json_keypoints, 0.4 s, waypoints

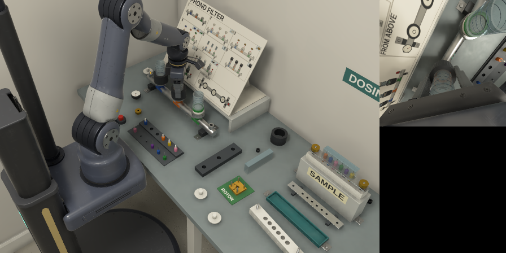R 462 132 898, 0 0 -100, -67 -74 0, 57. Base. Camera -232 -850 1892, 43 57 -70, 79 -61 -1
{"arm": {"points": [461.4, 131.7, 1018.2, 487.4, 160.2, 898.3, 435.7, 103.2, 898.2]}, "base": [0.0, 0.0, 0.000]}

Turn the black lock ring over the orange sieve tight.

{"arm": {"points": [459.1, 133.1, 1018.7, 493.9, 131.0, 898.7, 424.3, 134.7, 898.7]}, "base": [-0.2, 0.1, 0.000]}
